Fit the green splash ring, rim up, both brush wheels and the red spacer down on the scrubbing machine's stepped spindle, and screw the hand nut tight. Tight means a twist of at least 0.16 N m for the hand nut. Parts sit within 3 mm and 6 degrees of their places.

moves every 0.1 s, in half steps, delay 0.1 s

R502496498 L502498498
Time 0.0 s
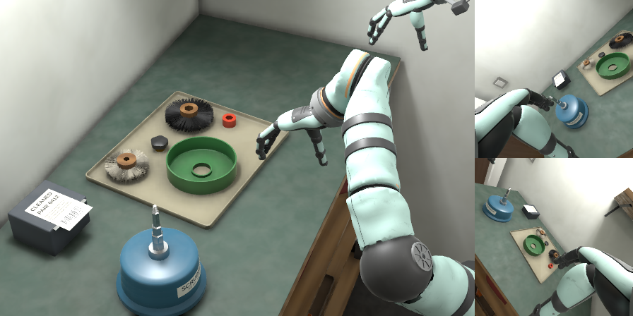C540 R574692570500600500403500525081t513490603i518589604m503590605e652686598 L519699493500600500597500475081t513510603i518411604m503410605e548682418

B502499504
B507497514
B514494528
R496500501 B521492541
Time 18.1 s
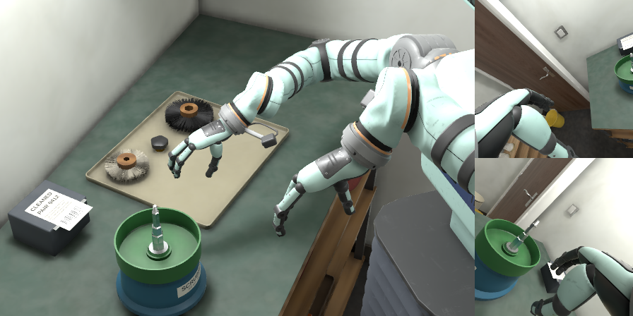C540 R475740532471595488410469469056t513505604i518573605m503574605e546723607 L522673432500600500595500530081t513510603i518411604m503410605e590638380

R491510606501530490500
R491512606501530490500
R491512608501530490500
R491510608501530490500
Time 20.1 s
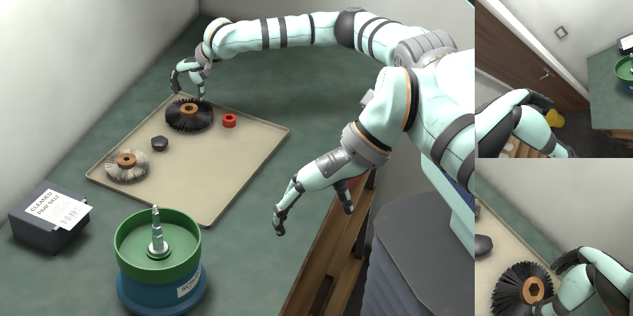C540 R467762628500600500415501553056t513505604i518573605m503574605e561712619 L522673432500600500595500530081t513510603i518411604m503410605e590638380

hold
hold
R502512500
R502528498
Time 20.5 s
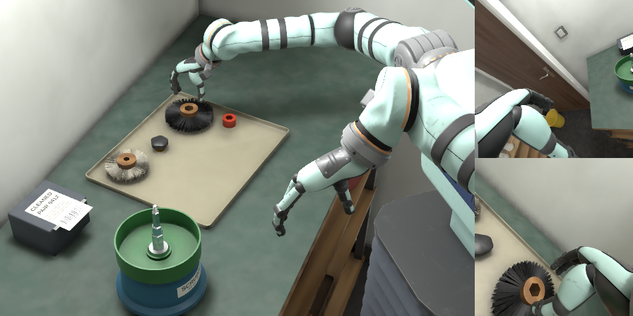C540 R467764628500600500415500553056t513505604i518573605m503574605e561713618 L522673432500600500595500530081t513510603i518411604m503410605e590638380

R502532498502502502500
R502528498t500504500i500497500m500497500
R502526498t500510500i500492500m500492500
R504522499t500512500i500488500m500488500
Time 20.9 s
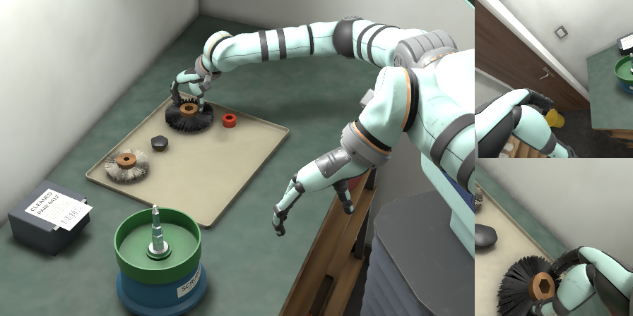C540 R467771628500600501416499554052t513507604i518572605m503572605e561716617 L522673432500600500595500530081t513510603i518411604m503410605e590638380

R504510499t500504500i500498500m500499500
Rt501515498i500492499m500497499
Rt502528492i499483496m500493498
Rt503535487i499476493m500488497
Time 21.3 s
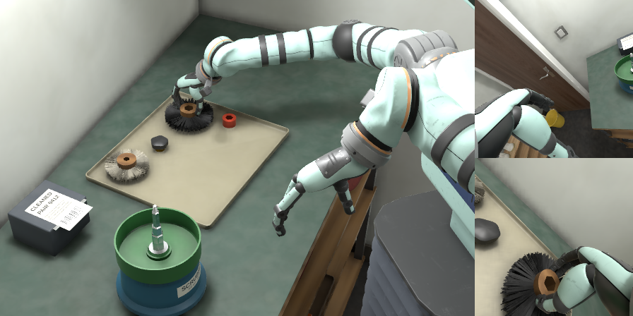C540 R467773628500600501416499554037t513516604i518566605m503566605e561718616 L522673432500600500595500530081t513510603i518411604m503410605e590638380

Rt503533488
Rt503534486i499473492m501485496
hold
Rt503533488i499475493m501486497
Rt503531489i499477494m501488497
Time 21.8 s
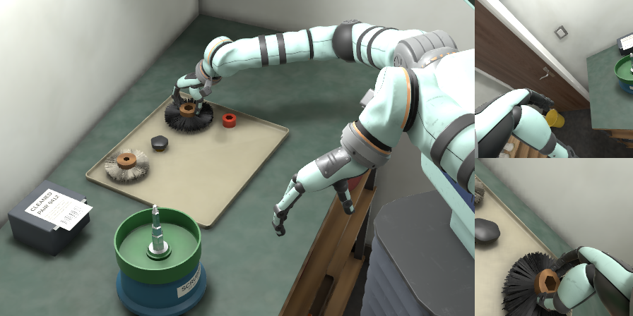C540 R467773628500600501416499554036t513517604i518565605m503565605e561718616 L522673432500600500595500530081t513510603i518411604m503410605e590638380

Rt503529491i499479495m501489498
Rt502526492i499482496m501490498
R504496497t502523494i499484497m500491498
Rt502521495i498485497m500492498
Rt502520495
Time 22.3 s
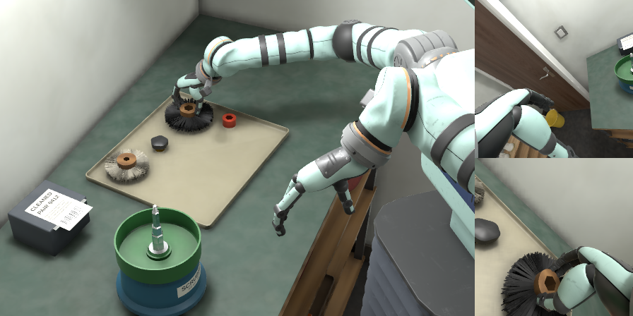C540 R467773628500600501416499554036t513516604i519565605m503565605e561718616 L522673432500600500595500530081t513510603i518411604m503410605e590638380

Ri499485497
Rt502524494i499483497m501491498
R502484500t503530491i499479495m501489497
R502462498t503531489i499478494
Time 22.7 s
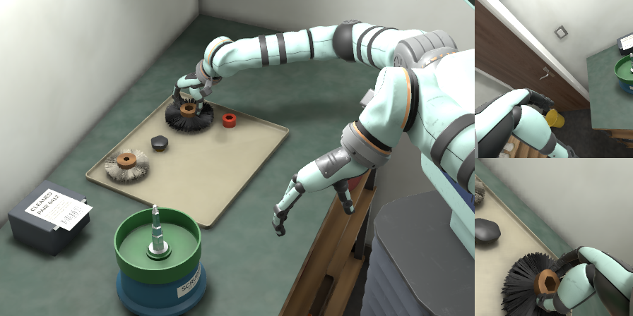C540 R467773627500600501416499554037t513516604i518565605m503565605e561718616 L522673432500600500595500530081t513510603i518411604m503410605e590638380

R502436498500496500500t503531490i499479494
R504412497500490500500t503530490
R502404488500486500500i499480495
R502410469500484500500t503528491i500481495m501491497
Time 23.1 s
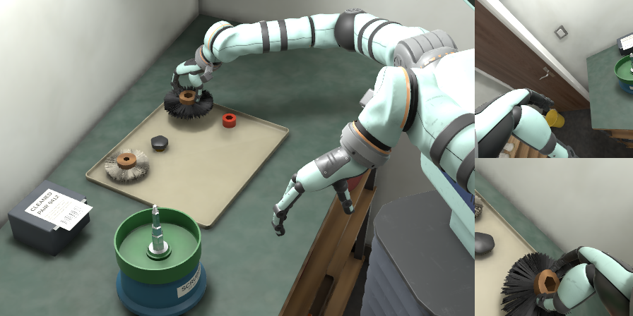C540 R467761627500600501414499551036t513516604i517564605m503565605e562711619 L521673432500600500595500530081t513510603i518411604m503410605e590638380

R501428447500482500500t502527492i500482496m501491498
R497448426500478498500t502525493i499483496
R495460410498476498500m500492498
R496462402498476500500t502524494i499484497e481494495
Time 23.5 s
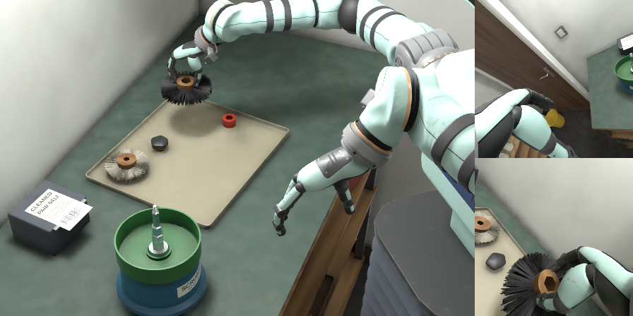C540 R466746617500600501408499538036t513516604i518564605m503565605e561702621 L522673432500600500595500530081t513510603i518411604m503410605e590638380

R498462399500478500500t502523494
R499464397500478500500i499485497
R498464397498476500500
R498462397498476500500
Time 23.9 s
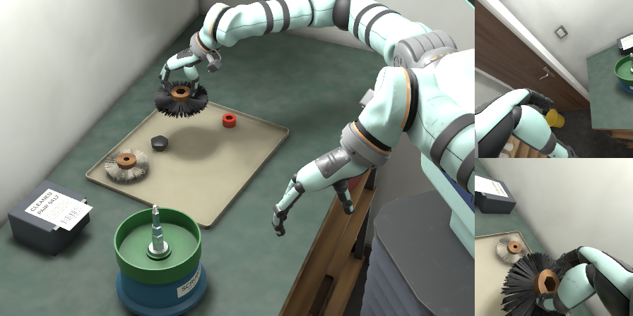C540 R465739595500600501402499522037t513516604i518565606m503565605e556700620 L521673432500600500595500530081t513510603i518411604m503410605e590638380

R498462399498478500500t502525493i499483496
R498464399498478500500
R498464397498476500500e445512467
R498462397498476500500e442518462
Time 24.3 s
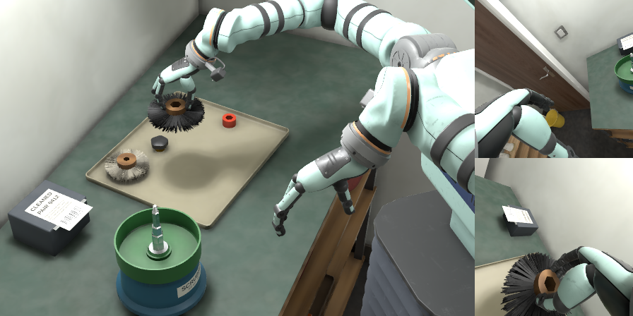C540 R464732573500600501400500505036t513516604i517565605m503565605e547698616 L522673432500600500595500530081t513510603i518411604m503410605e590638380

R498462397498478500500
R498464397500478500500
R498464397500478500500
R498464399498476500500
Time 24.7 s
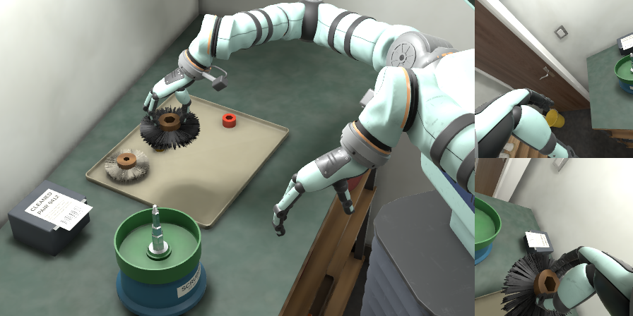C540 R463725550500600501401500488036t513516604i517565605m503565605e534700607 L522673432500600500595500530081t513510603i518411604m503410605e590638380

R498468401498476500500
R500474401498476500500
R498480401498478500500e449514428
R498488399498480500500e453518422
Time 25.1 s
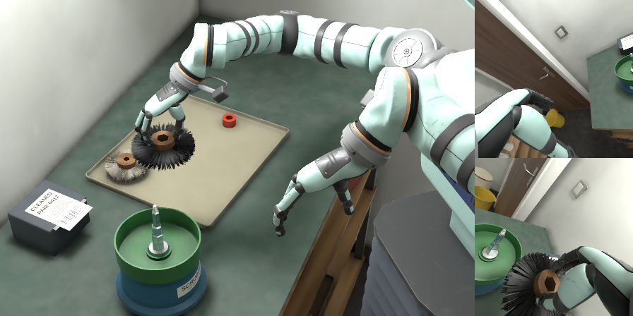C540 R462719528500600501405500470036t513516604i517565605m503565605e521701594 L522673432500600500595500530081t513510603i518411604m503410605e590638380

R498496397500482502500
R498500401500482502500
R500502417498484500500
R502502441498488500500
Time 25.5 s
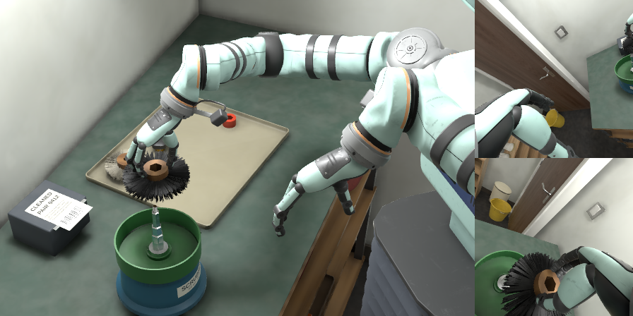C540 R460718506500600501410501456036t513516604i517565605m503565605e512704577 L521674432500600500595500530081t513510603i518411604m503410605e590638380

R501500467498492502500
R503498490t501525493m501491498
R502496500
hold
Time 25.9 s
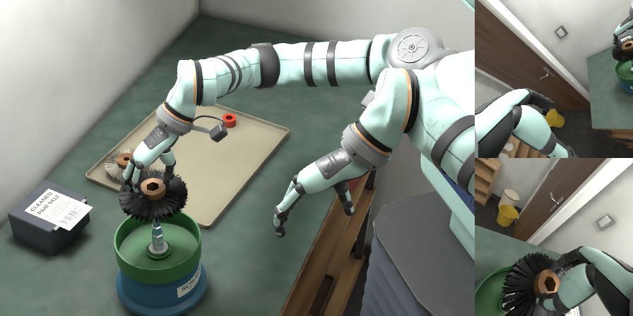C540 R460719497500600501413500451036t513516604i517565605m503565605e510704570 L522674432500600500595500530081t513510603i518411604m503410605e590638380

hold
hold
hold
R502496502
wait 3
R504506501
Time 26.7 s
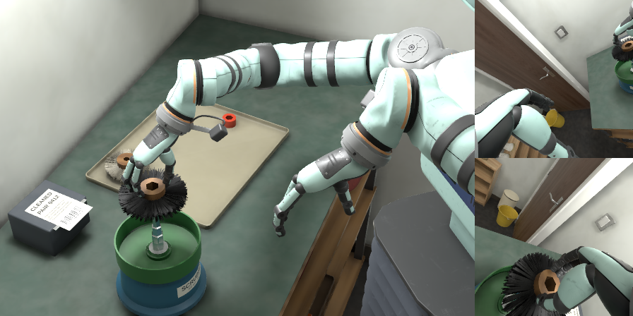C540 R460719497500600500413500451036t513516604i517565605m503565605e510705570 L522673432500600500595500530081t513510603i518411604m503410605e590638380

R505518503502498502500
R505530503
R502542502
R502548500
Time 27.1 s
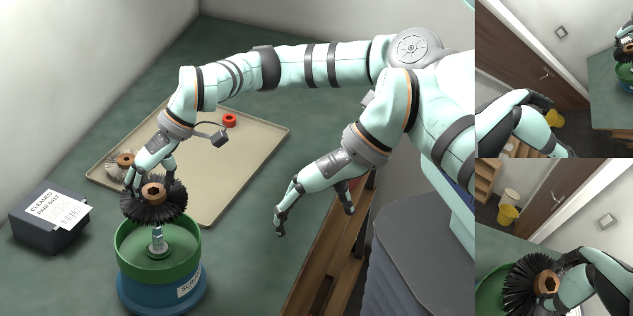C540 R460724498499600501413500450036t513516604i517565605m503565605e511707571 L522673432500600500595500530081t513510603i518411604m503410605e590638380

R504550499
R504544501
R502532502
R502514500
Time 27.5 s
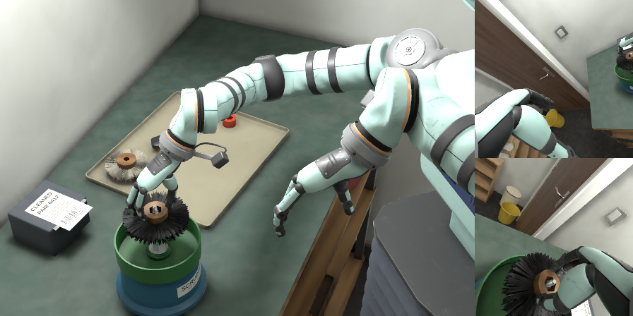C540 R460735498499600501413500450036t513516604i517565605m503565605e513714572 L522674432500600500595500530081t513510603i518411604m503410605e590638380

hold
hold
hold
R504502499498502502500
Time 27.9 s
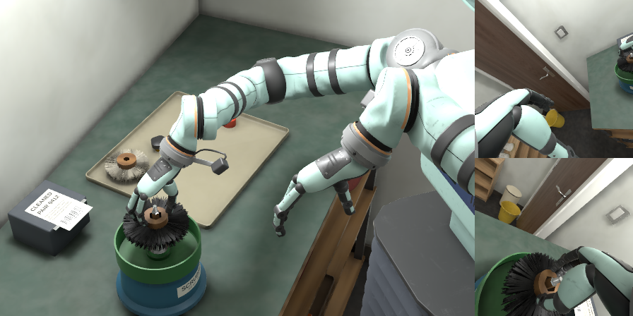C540 R460737497499600501413500450036t513516604i517565605m503565605e514715572 L522673432500600500595500530081t513510603i518411604m503410605e590638380

R504510499
R502516500
R502520500
R502524500
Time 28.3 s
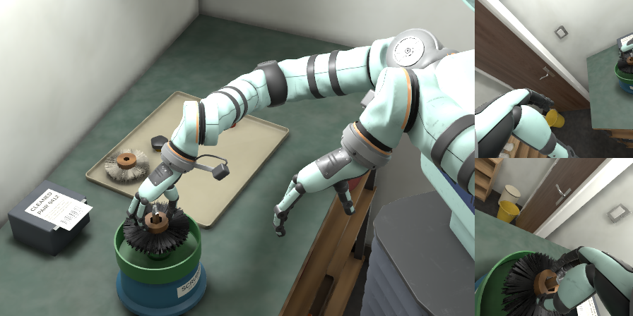C540 R460741497498600500413499451036t513516604i517565605m503565605e515717572 L522673432500600500595500530081t513510603i518411604m503410605e590638380

R502526502
R502524502
R502520502
R502510500
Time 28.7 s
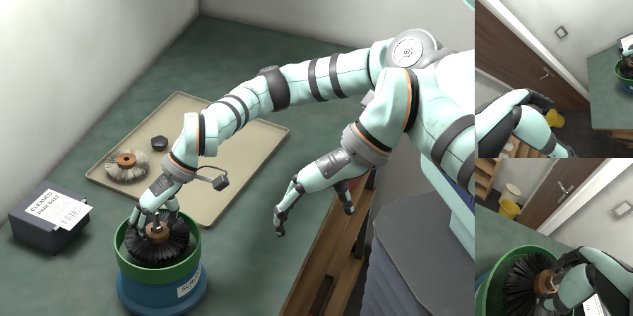C540 R460747497498600501413499451036t513516604i517565605m503565605e516720572 L522673432500600500595500530081t513510603i518411604m503410605e590638380

R502502500
hold
hold
Rt500513498i500491499m501495499
Rt501500500i500500501m500499500
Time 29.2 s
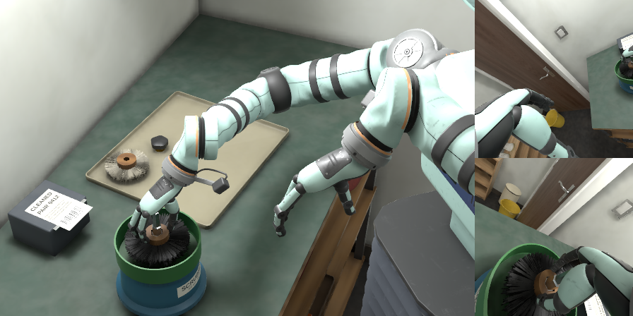C540 R460748497498600501413499451036t512516604i517565605m503565605e516721572 L522673432500600500595500530081t513510603i518411604m503410605e590638380

R504498499500502500500t500499500i500501500m500501500
R504496499t500499500i500501500m500502500
Rt500499500i500502500m500502500
R502490502500502500500t500498500i500502500m500503500
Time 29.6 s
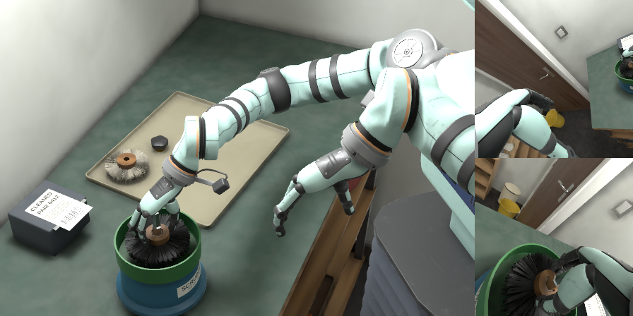C540 R460748497498600501413499451041t512513605i518567606m503567605e516721572 L522674432500600500595500530081t513510603i518411604m503410605e590638380

R502472502t500491500i500507500m500507500e495494495
R502450500t500493500i500505500m500505500
R502424500t500496500i500502500m501502500
R503408504t501503500m501496500
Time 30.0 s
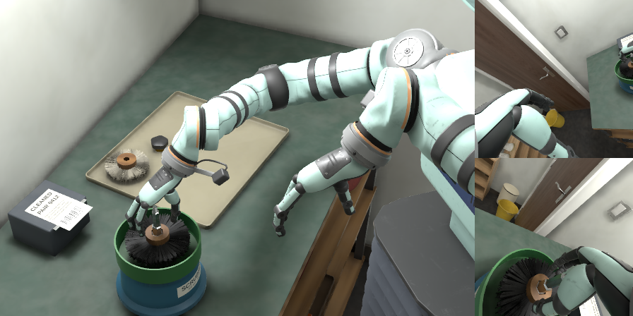C540 R460740497498600501412499452053t512507605i518572606m503573606e515719571 L522673432500600500595500530081t513510603i518411604m503410605e590638380

R507416523500502500500i500499499
R514434544500506500500i500498500
R520470568500514500500t500501500i500497500
R522504586500520500500t500506500i500497500m500498500
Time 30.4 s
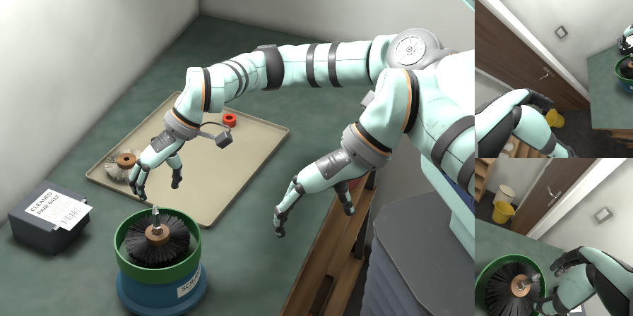C540 R462724504498600500411498455048t513510605i518571606m504569606e513709575 L522674432500600500595500530081t513510603i518411604m503410605e590638380

R524520596500522498500t500501500i500499500m500500499
R524524600500520498500t500499500e551504576
R526528599500520498500m500501500e559504574
R526528599502522498500
